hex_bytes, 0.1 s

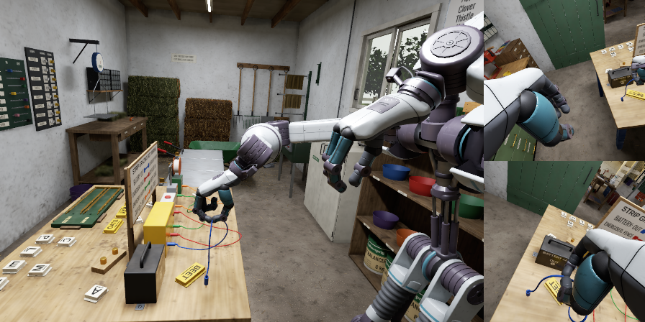R -69 403 742, -1 99 -10, -100 0 9, 0, tips 24 47 133, 28 64 135, 9 56 78. L 208 154 483, -6 98 17, 94 0 35, 23, tips 21 -36 153, 30 -80 155, 6 -80 154. Base. Camera 643, 2 26 96, 100 -6 0

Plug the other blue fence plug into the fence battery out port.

800800800800800800FFF800800800800800800800800800800800800800800800CCC800800800800800800800800800800800800
